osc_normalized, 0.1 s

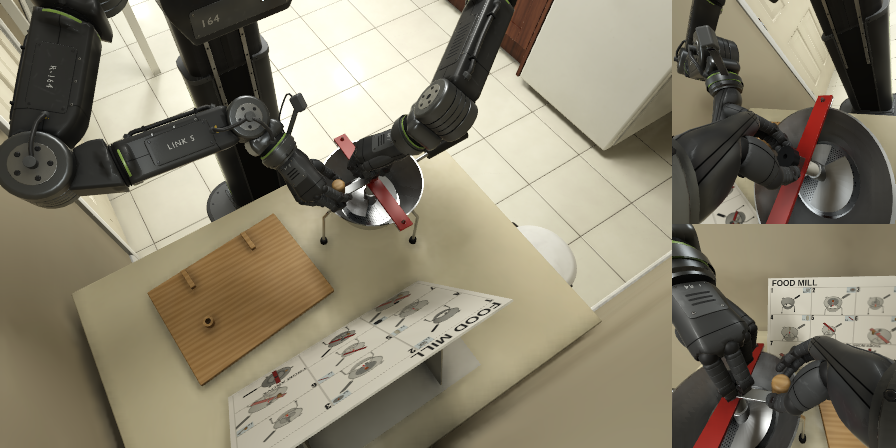R 460 -7 183, 16 65 -75, 97 -24 0, 29, tips 13 18 105, 20 60 106, 5 60 105, -9 34 55, -18 33 50. L 459 63 182, 0 0 -100, 58 81 1, 21, tips 13 -23 104, 19 -57 105, 6 -56 105, -8 -34 48, -18 -34 44. Base. Camera 827 -235 857, -41 24 -88, 53 85 -1

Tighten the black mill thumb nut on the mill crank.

[0.000, 0.000, 0.000, 0.000, 0.000, 0.000, 0.32, 0.000, 0.000, 0.000, 0.000, 0.000, 0.000, 0.000, 0.000, 0.000, 0.000, 0.000, 0.000, 0.000, 0.000, 0.000, 0.000, 0.000, 0.000, 0.000, 0.000, 0.000, 0.85, 0.000, 0.000, 0.000, 0.000, 0.000, 0.000, 0.000, 0.000, 0.000, 0.000, 0.000, 0.000, 0.000, 0.000, 0.000, 0.000, 0.000, 0.000]
